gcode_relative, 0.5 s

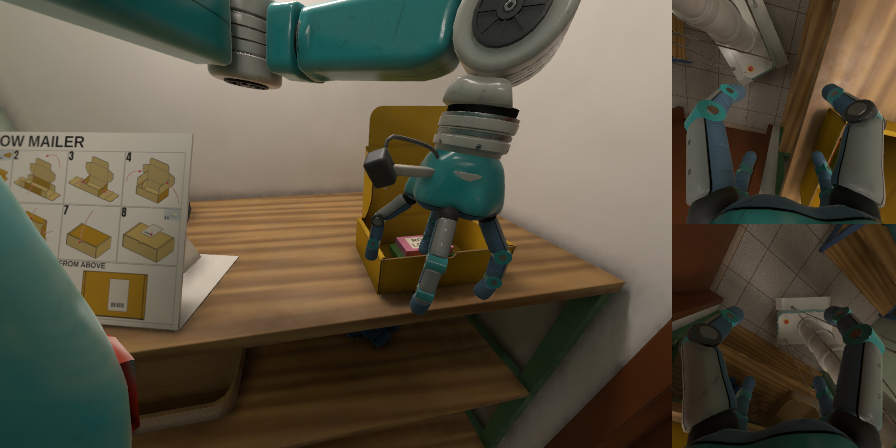R 266 -251 995, -10 -6 -99, -70 72 3, 109, tips 0 -61 123, 61 0 123, 0 61 123, -62 0 123. L 356 128 990, -14 6 -99, -33 94 11, 105, tips 0 59 123, 59 0 123, 0 -60 123, -59 0 124. Base. Head 43 27. Camera 142 63 1150, 65 61 -46, 68 -73 0

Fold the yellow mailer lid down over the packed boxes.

T1 G91 G1 X-0.3 Y0.1 Z0.1
T2 G91 G1 X-0.2 Y0.2 Z0.1 A0.0 B0.0 C0.0 S105.9
M100 (base) -3.9 -5.0 6.8
